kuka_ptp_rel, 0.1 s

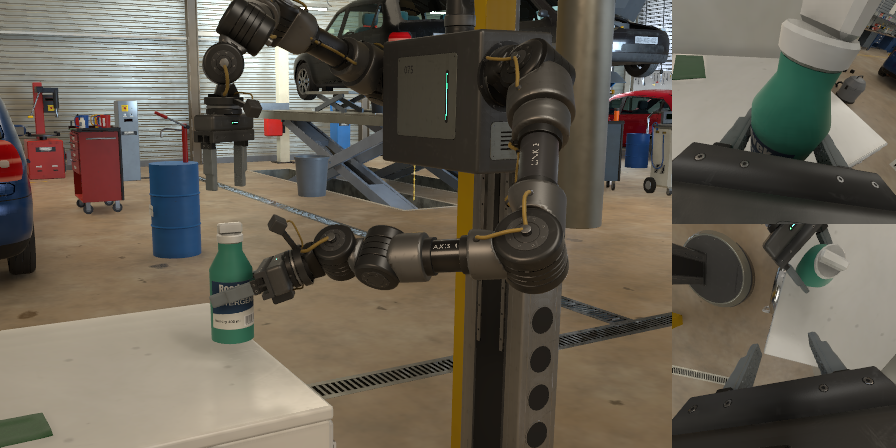R joints 113 -10 -116 65 -72 33 45, 575 20 285, 0 0 -100, 86 50 0, 66. L joints 32 37 -61 103 4 -30 49, 623 132 110, 82 -46 -34, -49 -87 0, 70. Torso joints 838. Camera 984 1262 434, -45 -88 -17, -89 45 0

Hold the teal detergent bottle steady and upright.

L: PTP_REL {A1 -0.05, A2 -2.71, A3 -1.78, A4 0.26, A5 2.86, A6 -2.39, A7 -2.47}
L: GRIP(59.8)
